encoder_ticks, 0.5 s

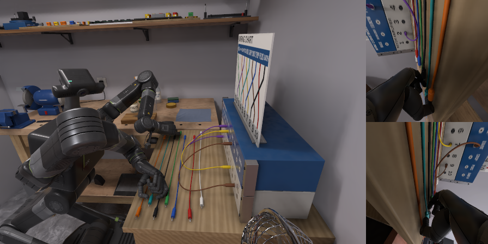R joints 143 18 -127 131 73 -103 83, 442 -215 3, 2 -81 -59, 100 1 1, 12, tips 16 28 106, 17 66 108, 6 43 74, -10 40 66, -21 39 60. L joints 141 33 -128 136 63 -107 75, 441 276 2, 1 81 -59, -100 0 -1, 12, tips 16 -28 106, 17 -67 108, 7 -43 74, -10 -40 66, -21 -39 60. Torso joints 137. Base. Camera 612 -694 513, -9 91 -41, 100 8 -4
3679,2250,603,3536,2880,873,2989,12,16,28,106,17,66,108,6,43,74,-10,40,66,-21,39,60,3658,2422,591,3595,2763,835,2907,12,16,-28,106,17,-67,108,7,-43,74,-10,-40,66,-21,-39,60,137,0,0,2048

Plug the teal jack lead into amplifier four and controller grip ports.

3681,2253,602,3536,2880,876,2984,4,17,33,106,18,61,108,6,43,74,-10,40,66,-21,39,59,3659,2424,592,3596,2765,837,2904,5,17,-33,106,18,-61,108,7,-43,75,-10,-40,66,-21,-39,60,136,0,0,2048
